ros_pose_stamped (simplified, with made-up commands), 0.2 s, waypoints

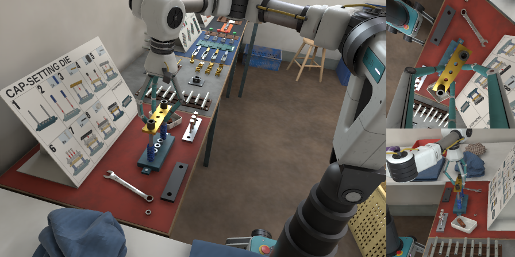R 536 -40 141, 3 1 -100, 100 1 3, 49, tips 0 -22 198, 27 23 200, -28 23 199. Base. Camera 313 574 597, 15 -79 -60, -96 -25 9
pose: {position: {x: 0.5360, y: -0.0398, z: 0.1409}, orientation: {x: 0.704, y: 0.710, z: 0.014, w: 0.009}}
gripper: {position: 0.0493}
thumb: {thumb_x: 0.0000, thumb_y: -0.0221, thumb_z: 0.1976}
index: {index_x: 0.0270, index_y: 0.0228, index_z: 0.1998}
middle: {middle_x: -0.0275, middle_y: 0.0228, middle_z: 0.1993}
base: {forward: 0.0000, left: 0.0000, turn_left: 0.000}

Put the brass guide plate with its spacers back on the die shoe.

pose: {position: {x: 0.5357, y: -0.0402, z: 0.1139}, orientation: {x: 0.704, y: 0.710, z: 0.014, w: 0.009}}
gripper: {position: 0.0343}
thumb: {thumb_x: 0.0000, thumb_y: 0.0028, thumb_z: 0.1890}
index: {index_x: 0.0265, index_y: 0.0072, index_z: 0.1983}
middle: {middle_x: -0.0278, middle_y: 0.0082, middle_z: 0.1979}
base: {forward: -0.0001, left: 0.0001, turn_left: 0.000}
